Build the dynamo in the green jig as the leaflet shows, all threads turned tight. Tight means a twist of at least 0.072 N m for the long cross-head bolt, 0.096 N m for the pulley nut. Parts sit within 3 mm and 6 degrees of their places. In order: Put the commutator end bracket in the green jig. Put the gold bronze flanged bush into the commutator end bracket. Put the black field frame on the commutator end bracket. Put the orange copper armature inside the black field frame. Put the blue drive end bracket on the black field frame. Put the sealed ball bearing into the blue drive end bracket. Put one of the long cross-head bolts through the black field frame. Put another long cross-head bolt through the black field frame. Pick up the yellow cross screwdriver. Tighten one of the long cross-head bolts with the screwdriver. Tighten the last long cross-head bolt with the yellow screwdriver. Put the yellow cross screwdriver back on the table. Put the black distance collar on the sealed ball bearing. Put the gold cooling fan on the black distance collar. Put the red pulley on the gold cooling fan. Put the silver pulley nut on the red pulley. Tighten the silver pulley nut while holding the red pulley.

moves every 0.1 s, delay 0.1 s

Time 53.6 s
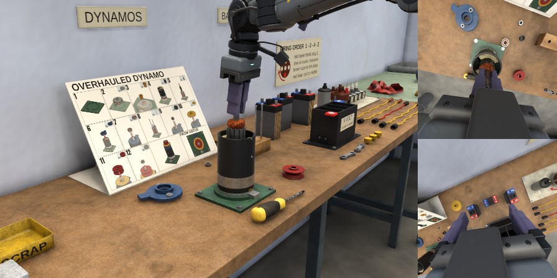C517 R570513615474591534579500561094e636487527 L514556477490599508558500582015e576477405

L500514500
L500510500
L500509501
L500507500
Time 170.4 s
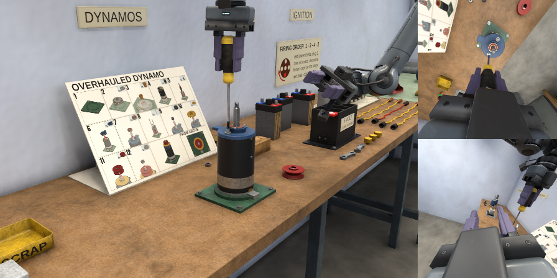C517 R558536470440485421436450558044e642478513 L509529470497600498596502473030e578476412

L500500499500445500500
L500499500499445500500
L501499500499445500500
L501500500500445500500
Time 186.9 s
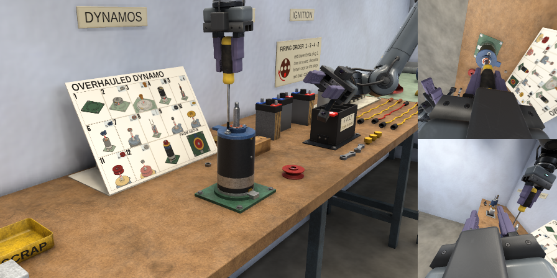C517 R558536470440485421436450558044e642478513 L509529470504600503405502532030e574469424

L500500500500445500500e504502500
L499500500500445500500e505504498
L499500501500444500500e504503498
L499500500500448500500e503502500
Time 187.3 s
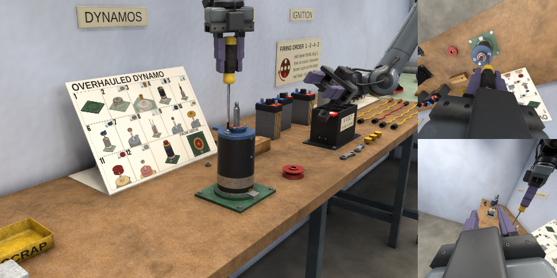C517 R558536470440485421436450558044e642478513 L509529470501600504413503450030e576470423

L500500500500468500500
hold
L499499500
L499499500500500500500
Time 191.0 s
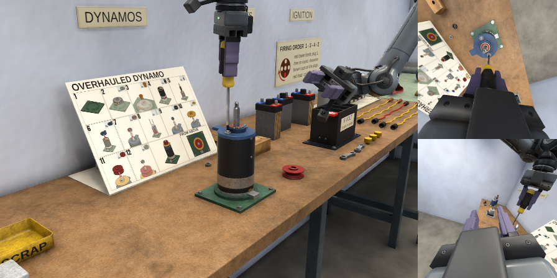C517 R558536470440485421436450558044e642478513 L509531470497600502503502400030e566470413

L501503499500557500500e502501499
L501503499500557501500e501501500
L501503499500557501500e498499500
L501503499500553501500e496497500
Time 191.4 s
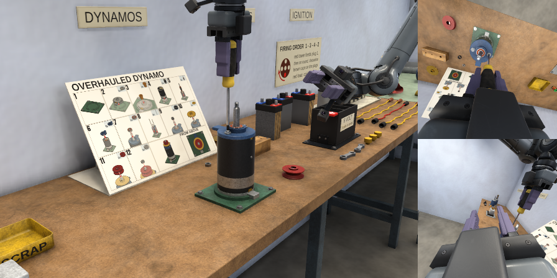C517 R558536470440485421436450558044e642478513 L509531470500600504427503432030e566469414

L501503499500533501500
Le500501498
L500503499500502501500
hold
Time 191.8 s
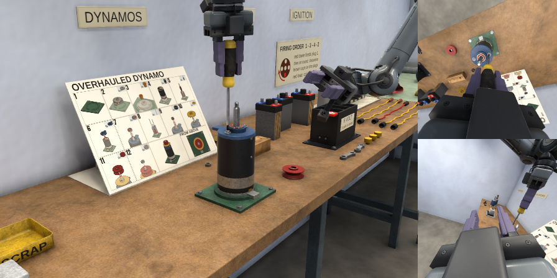C517 R558536470440485421436450558044e642478513 L509531470502600504406503466030e565468414

L500502499500499501500
L500499499500494501500
L500495500500487501500
L499495500500471500500
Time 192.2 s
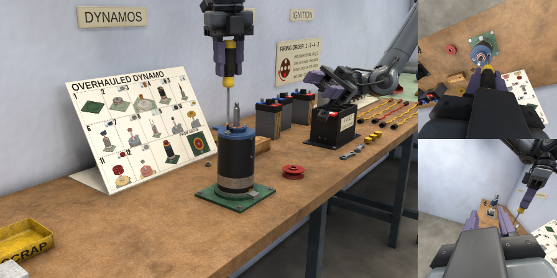C517 R558536470440485421436450558044e642478513 L509531470501600504408502461030e567469415

L499497500500456500500
L500499500500449500500
L500500500500447500500
L499500499500447501500
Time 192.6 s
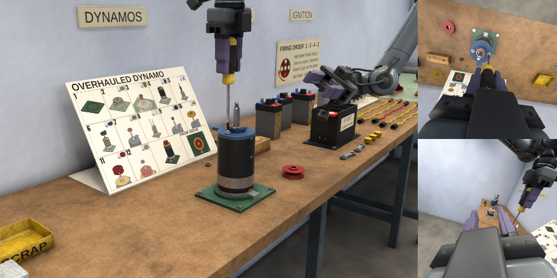C517 R558536470440485421436450558044e642478513 L509530470498600504452503412030e573473414

L499499500500448501500
L499499499500448500500
L500500499500448500500
L500500499500448500500
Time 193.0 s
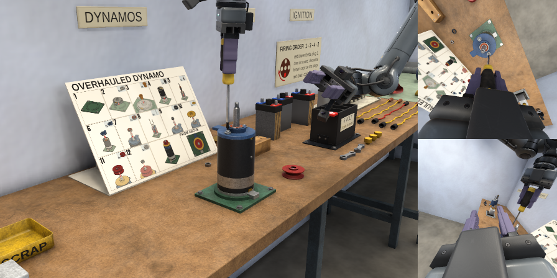C517 R558536470440485421436450558044e642478513 L509529470496600502521502402030e577476413

L500500499500447500500
L500499499500447501500
L500500500500448500500
L500500500500448500500
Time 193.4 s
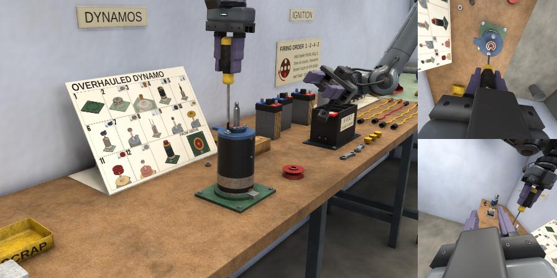C517 R558536470440485421436450558044e642478513 L509529470496600498585503448030e578477411

L500499500500447500500
L501500499500448500500
L501500499500452500500
L500499500500470500500
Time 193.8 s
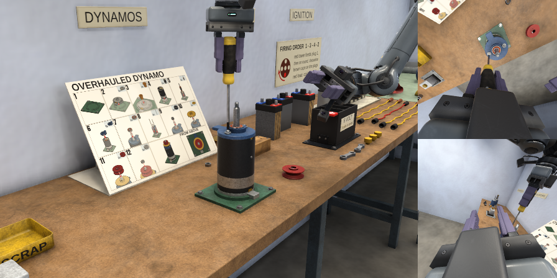C517 R558536470440485421436450558044e642478513 L509529469498600496597503525030e578476412

hold
L500500500500499500500
hold
hold
L500501501
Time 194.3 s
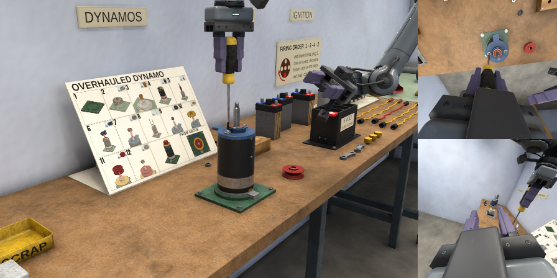C517 R558536470440485421436450558044e642478513 L509529469499600496587503550030e578476412

L499503501
L499504501
L499505501499503500500
L500504500499519500500
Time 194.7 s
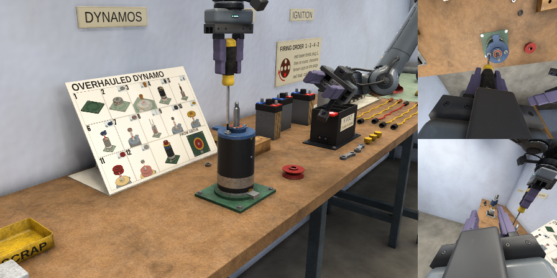C517 R558536470440485421436450558044e642478513 L509531470500600496587503549030e577476413

L499503500500537500500
L499503499501544500500
L500503500500546501500
L500503500500546501500
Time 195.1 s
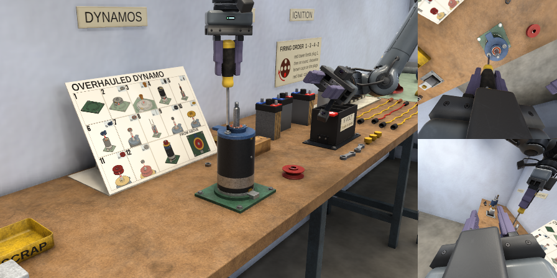C517 R558536470440485421436450558044e642478513 L508531470499600496600502506030e577476412

L500503500500546501500
L500503500500547501500
L500503500500544501500
L499503500500528501500
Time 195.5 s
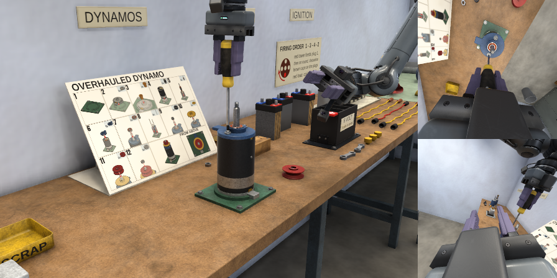C517 R558536470440485421436450558044e642478513 L508531470496600498581502441030e577476412

L500503500500511501500
hold
L500503499
hold
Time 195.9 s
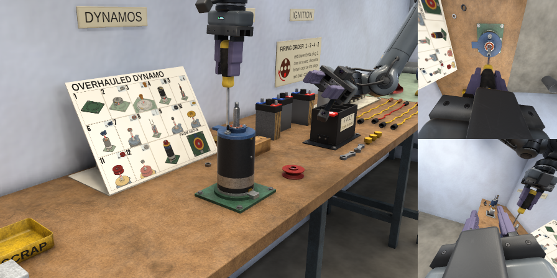C517 R558536470440485421436450558044e642478513 L508531470496600499565502424030e577476412

hold
hold
Le493497499
Le489494500
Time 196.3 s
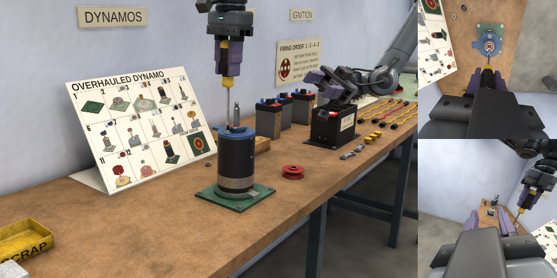C517 R558536470440485421436450558044e642478513 L508531470496600499565502424030e576475412

Le489494500
Le488494499
Le486493498
Le485492498
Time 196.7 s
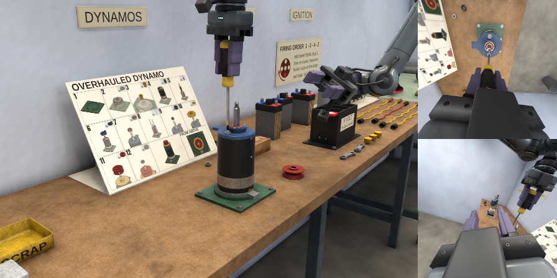C517 R558536470440485421436450558044e642478513 L508531470496600499565502424030e570472413

Le484491497
L500503500e483491496
Le486492495
L500503499501499501500
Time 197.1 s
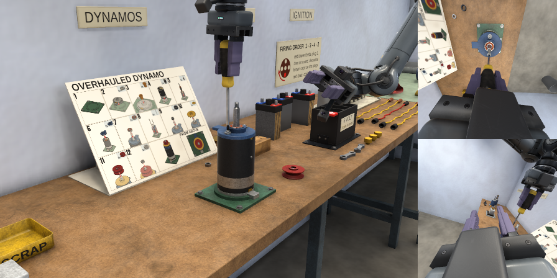C517 R558536470440485421436450558044e642478513 L508531470496600499564501424030e564468413

L500502499501498501500
L500502499500498501500
L500502500500497501500
L500502499500497501500
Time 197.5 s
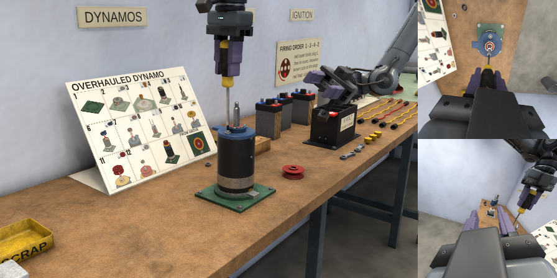C517 R558536470440485421436450558044e642478512 L508531470496600499567502426030e564468413

L500501499500497501500
L500501499500497501500
L500501499500497501500
L500501499500497501500
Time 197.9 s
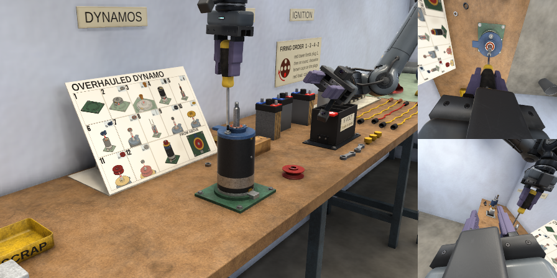C517 R558536470440485421436450558044e642478512 L508531470496600499570502428030e565468413

L500500500500497500500
L500500500500497500500
L500498500
L500494500500499500500
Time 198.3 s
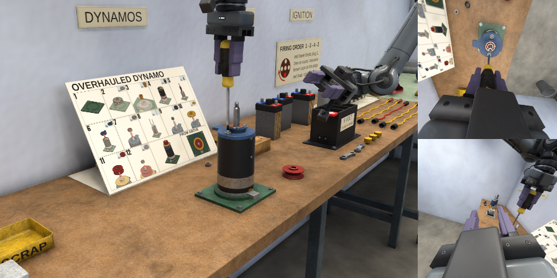C517 R558536470440485421436450558044e642478512 L508531470496600499572502431030e565469413

L500490501500497500500
L500488504501493498500
L502491509503487496500
L502498514505480494500
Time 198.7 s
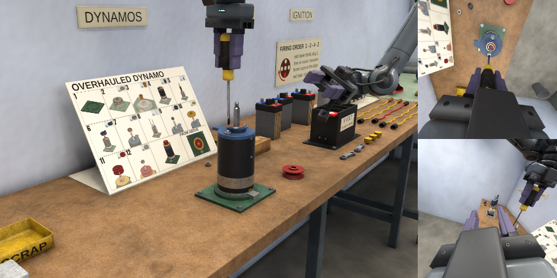C517 R558536470440485421436450558044e642478512 L508527471498600500577502437030e567468416

L503503517506475493500
L504504518508472493500
L508503515509472494500
L514504508510472495500
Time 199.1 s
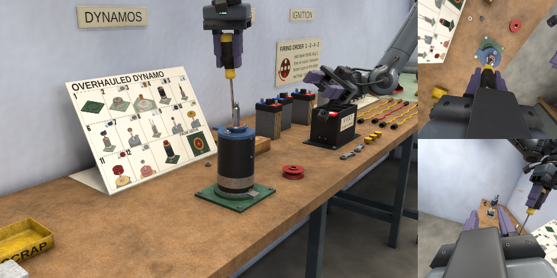C517 R558536470440485421436450558044e642478512 L510528479506599512596498471030e569468420

L521504502510472496500
L527504494510472497500
L532504487510472498500e554524484
L537504481510473499500e557523474
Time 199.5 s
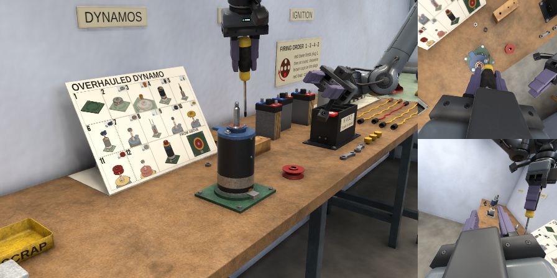C517 R558536470440485421436450558044e642478513 L522530477501595531598493518030e591479416

L540504477510475500500e560520463
L541503475509476501500
L538502475508478501500
L536502476508480502500
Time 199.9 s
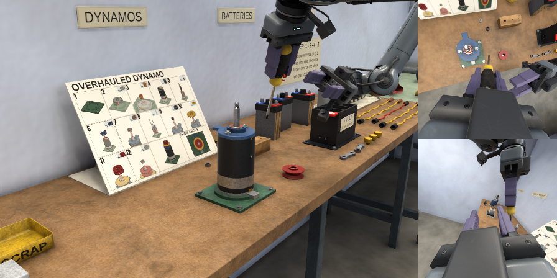C517 R558536470440485421436450558044e642478513 L540531467486590541585489552030e616486395

L531502480507483502500
L523501485505488502500
L514500491503492502500
L508500494502495501500
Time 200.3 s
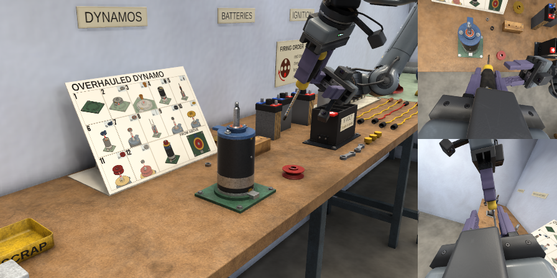C517 R558536470440485421436450558044e642478513 L551531460475586544573487567030e626484372

L505501496
L502500499500499500500
L500500500
hold
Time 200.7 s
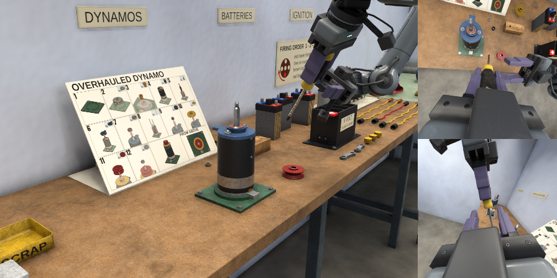C517 R558536470440485421436450558044e642478513 L552531459474586544572487568030e627483369

hold
R495499494501500500500
R490497488502500500500
R487495485503500501500
R487496485503500501500
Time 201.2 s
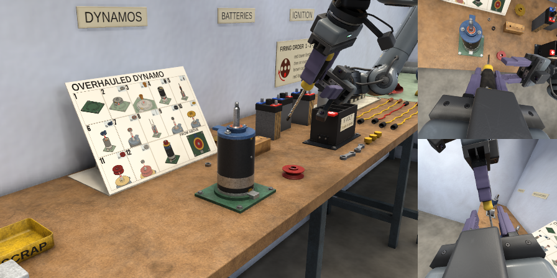C517 R556536467440486421436449558044e640478512 L552531459474586544572487569030e627483369

R489497487502500500500
R492498490501500500460
R495499495500501500460
R497500497500501500460
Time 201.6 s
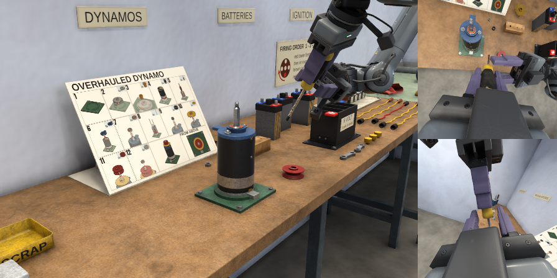C517 R551534461440488421437447556044e637476511 L552531459474586544572487568030e627483369

hold
R500500499
R500500500500499500470
hold
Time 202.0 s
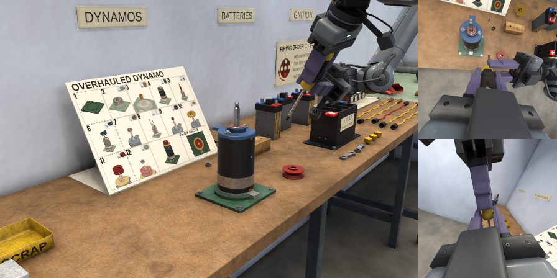C517 R550534461440488421437447556027e636476510 L552531459474586544572487568030e627483369

R500500500500500500500
hold
hold
hold
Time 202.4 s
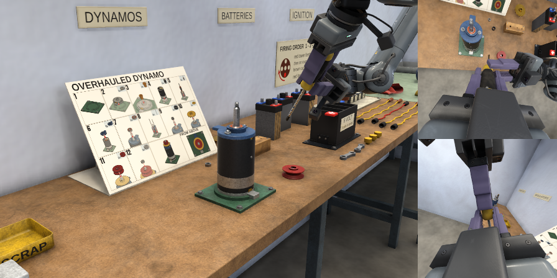C517 R550534461440488421437447556026e636476510 L552531459474586544572487569030e627483369

L500500500500500500520
hold
hold
hold
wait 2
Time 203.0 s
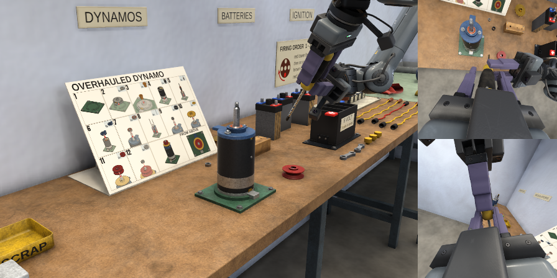C517 R550534461440488421437447556026e636476510 L552532459474586544572487569050e627483369

L503501497
L509502490
L516503483
L521504478
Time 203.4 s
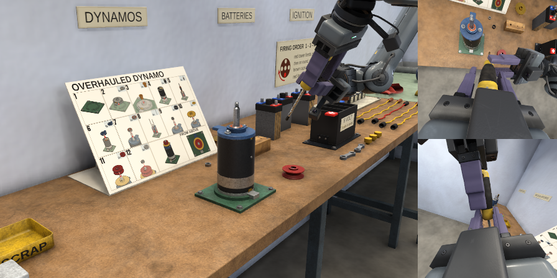C517 R550534461440488421437447556026e636476510 L554532456474586544572487569050e628482367

L523503477
L522498476
L518495479
L513495484
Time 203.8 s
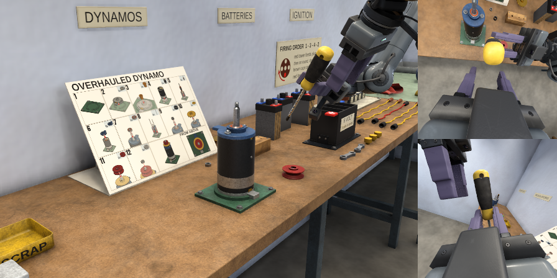C517 R550534461440488421437447556026e636476510 L565532445474586544572487569050e638475353

L508497490
L505498494
L503499497
hold
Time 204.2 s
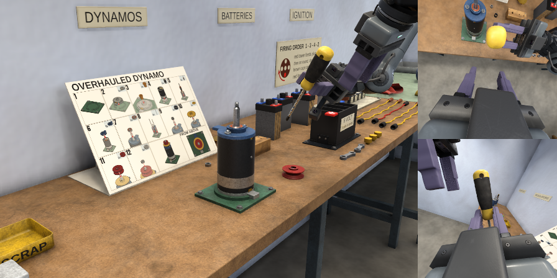C517 R550534461440488421437447556026e636476510 L568531442473586544572487569050e641472350

L500500500
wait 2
R499492500
R499485500
R500485501
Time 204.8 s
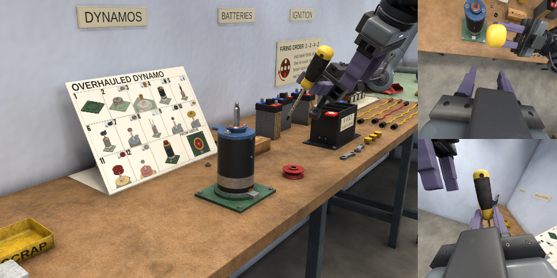C517 R550533460440488421437447556026e636476512 L568531442474586544572487569050e641472350

R501487500
R501491499
R501494501
hold
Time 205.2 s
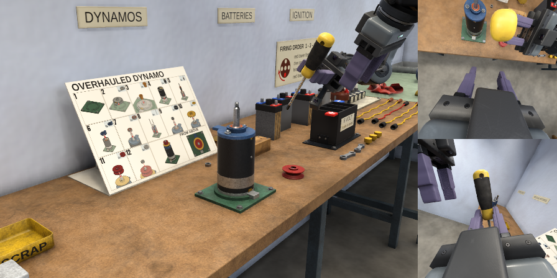C517 R550527461440488421437447556026e633471522 L568531442474586544572487569050e641472350

R500499500
hold
hold
B500500501
B501499508
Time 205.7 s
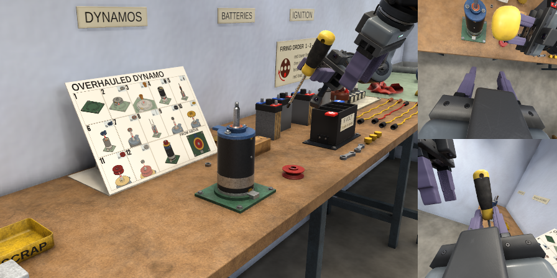C517 R550527461440488421437447556026e633470523 L568531442473586544572487569050e641472350

B503499520
B505498534
B507497547
B509496558
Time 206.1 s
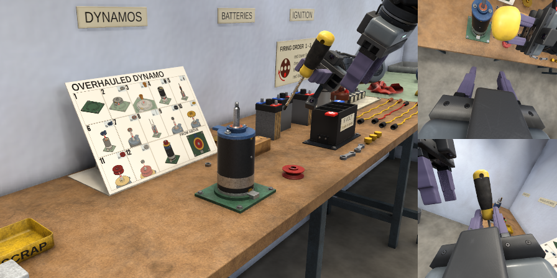C517 R547527453448488415432447550026e623470523 L566531436469586541565487575050e648472351

B510496566
B511496571
B511496572
B511496570
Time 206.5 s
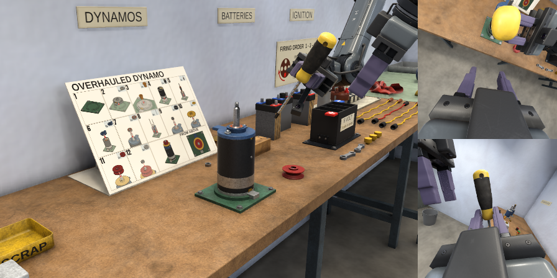C517 R542527434467488406423447534026e602471519 L565531422461586534547487587050e662472356

B510496565
B509497557
B507497548
B505498536
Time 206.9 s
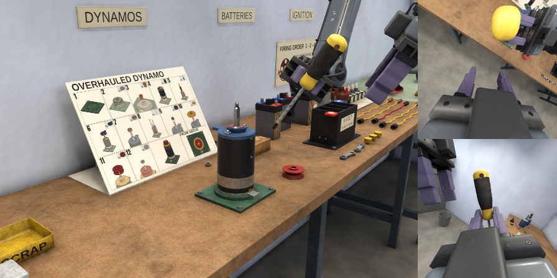C517 R542527418484488402418447520026e585470512 L566531410456586526531487594050e673472363

B503499522
hold
hold
B500500500
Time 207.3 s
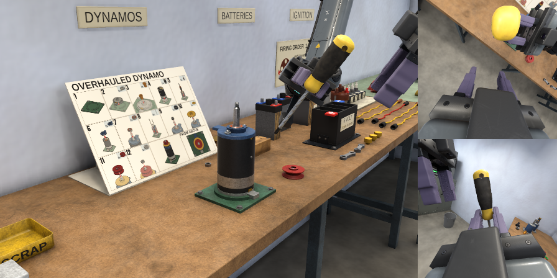C517 R542527414488488401417447516026e582470510 L566531407455586525527487595050e676472365

R500501500 L500502500
R500506499e500506500 L500506500e500506500
R500513500e499513501 L500513500e500514500
R500519500e500519500 L500518500e500519500
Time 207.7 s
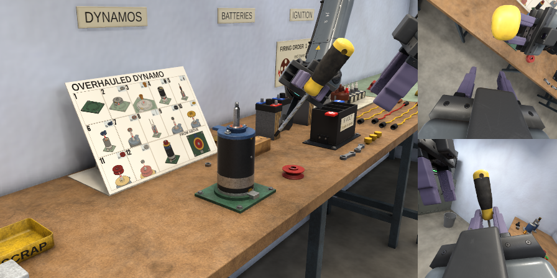C517 R542529414488488401417447516026e582472510 L566533407455586524527487595050e676473365

R500523500e504523496 L500523500e500520500
R500524499e505524495 L500524500e500520500
R500524500e504523496 L500523500e500520500
R500521500e501521498 L500521500e500520500
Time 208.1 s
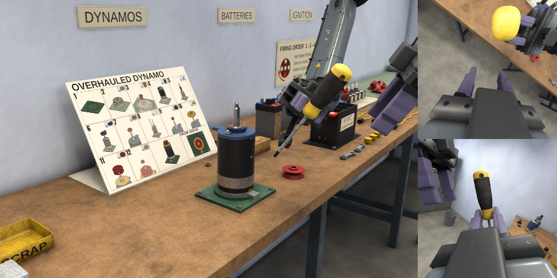C517 R542540414488488401417447516026e584484508 L566544407455586525527487595050e675484365

R500520500e500520500 L500520500e500520500
R500518500e498519502 L500519500e500520500
R500519500e498519502 L500519500e500520500
R499521500e501521499 L500521500e500520500
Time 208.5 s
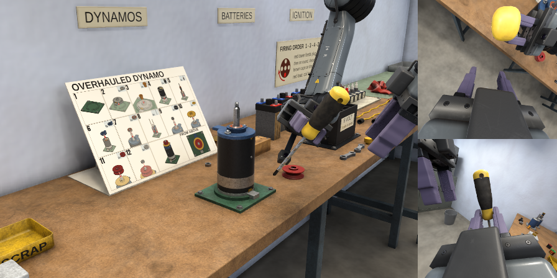C517 R542548414488488401417447516026e584490508 L566552407455586525527487595050e675491365

R500521500e501521499 L500521500e500520500
R500519500e499519501 L500519500e500520500
R500518500e498519502 L500518500e500520500
R500519500e499519501 L500519500e500520500
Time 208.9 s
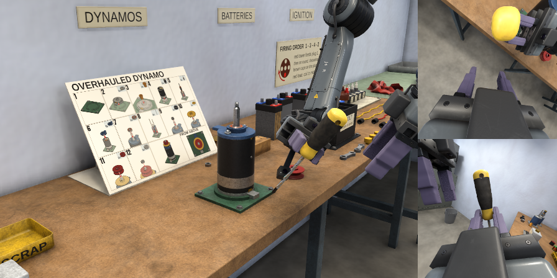C517 R542558414488488401417447516026e584502508 L566562407455586525527487595050e675502365

R500520500e500520499 L500520500e500520500
R500518500e497518502 L500518500e500520500
R500512500e492513507 L500513500e501519500
R499506500e494506506 L500506500e501511500
